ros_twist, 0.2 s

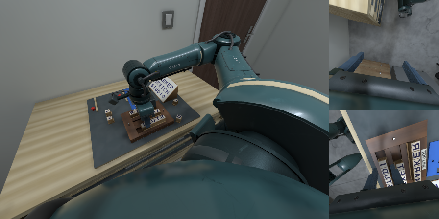R 336 -208 79, 0 -1 -100, 94 -35 1, 36. L 349 431 147, 1 -1 -100, -95 30 -1, 110. Base. Head -46 46. Camera 85 -58 435, 48 -50 -72, -72 -69 0

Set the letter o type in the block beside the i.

right_twist: {linear: {x: -0.076, y: -0.182, z: 0.023}, angular: {x: 0.00, y: -0.01, z: -1.14}}
right_gripper: {position: 0.036}
left_twist: {linear: {x: 0.000, y: 0.000, z: 0.000}, angular: {x: 0.00, y: 0.00, z: 0.00}}
left_gripper: {position: 0.110}
cmd_vel: {linear: {x: 0.000, y: 0.000}, angular: {z: 0.00}}
head: {pan: 0.00, tilt: 0.00}
